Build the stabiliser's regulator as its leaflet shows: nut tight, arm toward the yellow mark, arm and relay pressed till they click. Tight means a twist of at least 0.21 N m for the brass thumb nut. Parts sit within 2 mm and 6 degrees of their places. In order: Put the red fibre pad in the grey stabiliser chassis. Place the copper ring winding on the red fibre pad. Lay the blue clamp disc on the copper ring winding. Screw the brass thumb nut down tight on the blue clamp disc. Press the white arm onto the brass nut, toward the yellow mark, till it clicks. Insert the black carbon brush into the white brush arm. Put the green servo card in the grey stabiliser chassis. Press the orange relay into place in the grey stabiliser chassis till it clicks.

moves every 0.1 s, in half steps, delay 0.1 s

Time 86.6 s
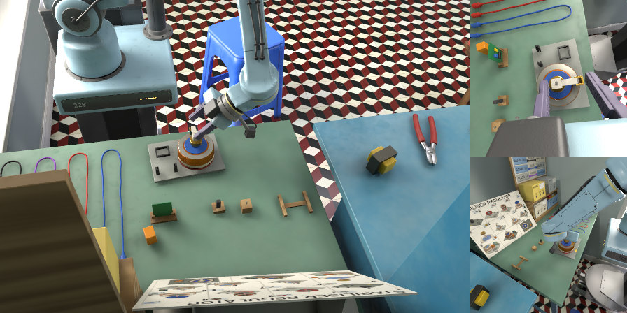C551 R487692422433572482474500597052e498598484

R516484469511456476500
R523490452515442476500
R529498439517434475500
R531504437519434477500
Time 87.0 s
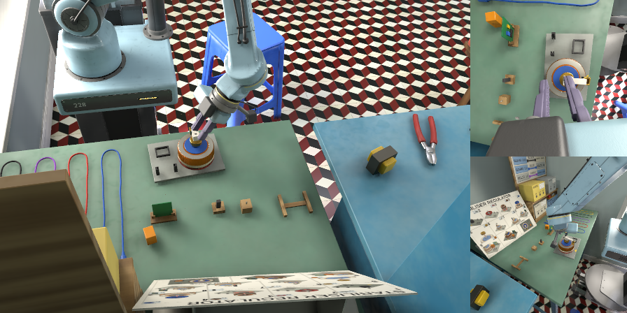C551 R490689416455585473447499585021e489585479

R533506436521436479500
R530510441522442483500
R526514446522444487500
R525516450523446489500
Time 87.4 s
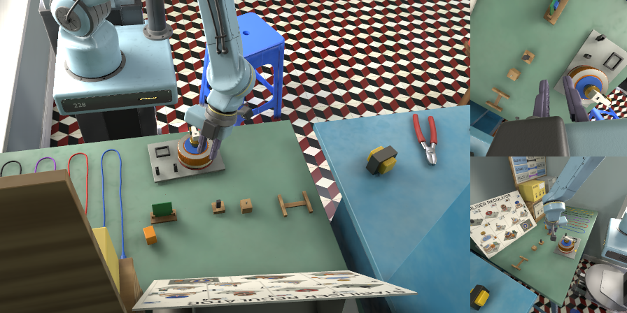C551 R498691401486595473411499545021e475579455

R523520450523446493500
R521526452525446494500
R518532459524448496500
R514534470520456499500
